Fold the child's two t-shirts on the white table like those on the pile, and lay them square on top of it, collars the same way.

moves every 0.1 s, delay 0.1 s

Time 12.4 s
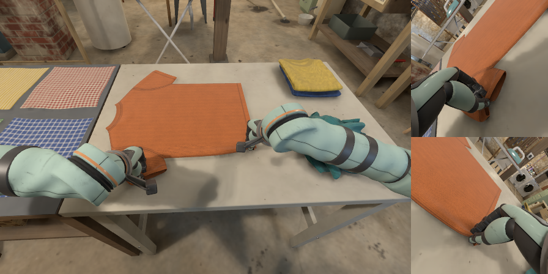C551 R537607327500600500494500600000t513531606i518544606m503541606e608576278 L465607304500600500506500400000t513468605i518455606m504455605e393552270 E497535

Rt504536483i497478489m501491493 Lt500494500i500506499m500505500
Rt506546473i497471483m501487491 Lt500493499i500506498m500506499
Lt501489496i499507497m500504498
Lt503472488i497517492m501509495
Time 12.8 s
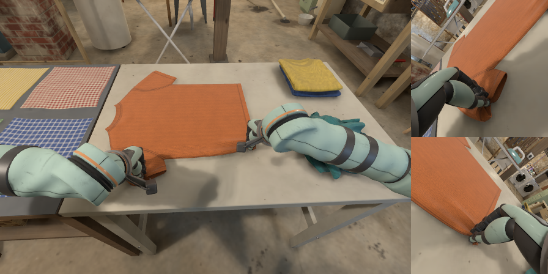C551 R537607327500600500494500600000t513533606i518544606m504541605e608576278 L465607304500600500506500400000t512469606i518458605m503459606e393552270 E497535

Lt505460477i496525486m501513492
Rm501488493 Lt506457473i496527483m501515491
Li495526484
hold
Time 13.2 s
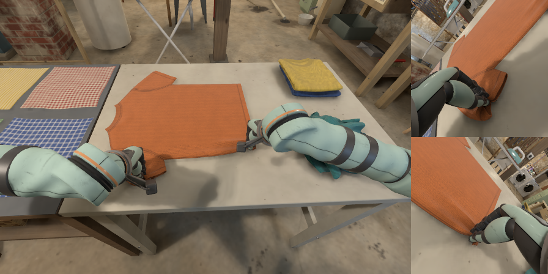C551 R537607327500600500494500600000t513533606i518544606m503540604e608576278 L465607304500600500506500400000t511466605i518460605m503458606e393552270 E497535

Lt508459474i496525484
L500500500t507460475
hold
hold
hold
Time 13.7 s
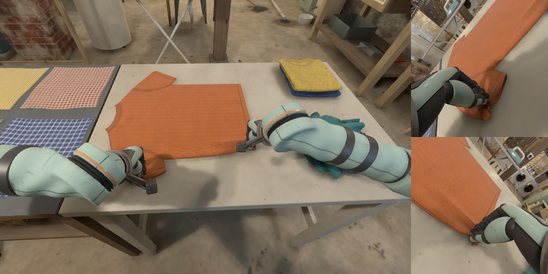C551 R537607327500600500494500600000t513533606i518544606m503540605e608576278 L465607304500600500506500400000t511463605i518461605m503458606e393552270 E497535

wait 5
R500498499 L500495500
R500495500 L500489501
R500493500 L500485502
R501492500 L500483502
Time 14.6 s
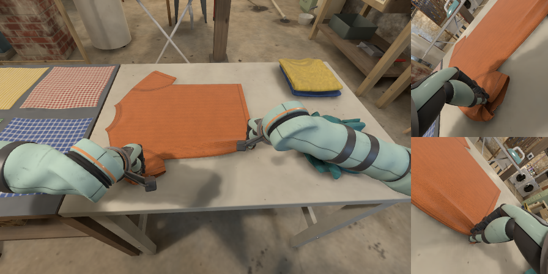C551 R537606327500600500494500600000t514534606i518545606m504535602e608575278 L465603304500600500506500400000t511462604i518461605m503458606e393550270 E497535

R501491500m501494496 L500483503
R500491500 L500483504
R499491501 L500484505
R500491502 L500484506
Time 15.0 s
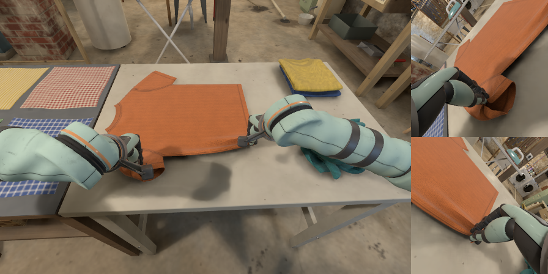C551 R537602327500600500494500600000t513535606i518545606m504533601e607573279 L465597306500600500506500400000t511462604i518461605m503458606e393545270 E497535

R500492502 L500484508
R500492502 L499484509
R500492503m500496497 L499485510
R499492504 L499486510
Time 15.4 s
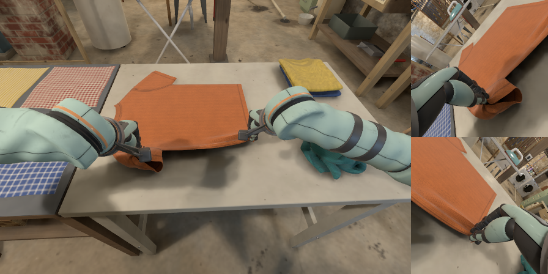C551 R537599329500600500494500600000t513535606i518546607m504533601e607571280 L465590311500600500506500400000t511462604i518461605m503458606e393542270 E497535

R499493504 L500487511
R500493504 L500488511
R500494504 L499490510
R500495503 L499491509
